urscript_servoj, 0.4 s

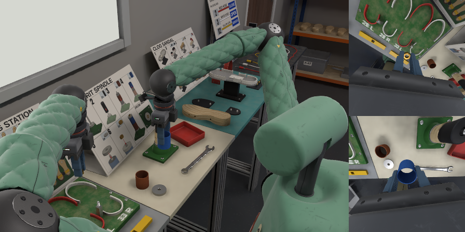R joints -25 122 46 133 122 -82 60, 506 -273 1010, 0 -1 -100, 0 -100 1, 44. L joints 141 30 -119 111 -50 78 80, 631 47 1077, 0 0 -100, 24 -97 0, 16. Torso joints 455. Camera 144 668 1681, 28 -82 -50, -94 -33 1
servoj([-0.4371, 2.1324, 0.8017, 2.3285, 2.1257, -1.4291, 1.0511]) # right
rq_move(152) # right
servoj([2.4554, 0.5247, -2.0687, 1.9401, -0.8684, 1.3601, 1.3909]) # left
rq_move(217) # left
set_torso([0.455])

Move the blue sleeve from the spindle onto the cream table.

servoj([-0.5490, 2.1290, 0.7246, 2.4058, 1.9607, -1.2917, 1.1164]) # right
rq_move(171) # right
servoj([2.4559, 0.5263, -2.0688, 1.9417, -0.8687, 1.3597, 1.3910]) # left
rq_move(233) # left
